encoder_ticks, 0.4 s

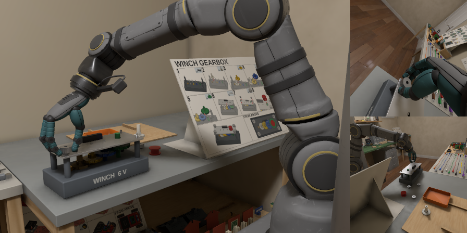R joints -40 16 -19 92 43 59 -77, 439 268 99, 0 -1 -100, 17 99 -1, 19, tips 12 23 104, 20 55 105, 5 55 104. Torso joints 387. Base. Camera -160 508 290, 73 -65 -20, -67 -75 -1
1595,2232,1829,3100,2534,2717,1175,19,12,23,104,20,55,105,5,55,104,387,0,0,2048

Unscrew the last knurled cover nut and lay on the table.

1372,2104,1754,3255,2043,2421,2099,24,13,21,104,20,58,105,5,58,104,387,0,0,2048
